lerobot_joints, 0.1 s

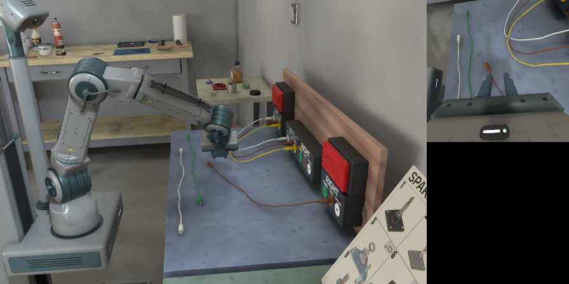R joints 48 25 47 102 27 64 -104, 535 52 66, 3 67 -74, 100 -5 0, 26. Torso joints 280. Base. Camera 457 -1149 589, 5 93 -37, 100 -6 -4
{"j1.pos": 48.3, "j2.pos": 24.8, "j3.pos": 47.1, "j4.pos": 102.2, "j5.pos": 27.2, "j6.pos": 63.9, "j7.pos": -103.7, "grip.pos": 23, "t1.pos": 280.3, "forward.pos": 0.0, "left.pos": 0.0, "turn_left.pos": 0.0}

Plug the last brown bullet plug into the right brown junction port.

{"j1.pos": 46.1, "j2.pos": 25.6, "j3.pos": 49.1, "j4.pos": 102.8, "j5.pos": 25.1, "j6.pos": 66.7, "j7.pos": -107.0, "grip.pos": 23, "t1.pos": 280.3, "forward.pos": -0.1, "left.pos": 0.0, "turn_left.pos": 0.0}
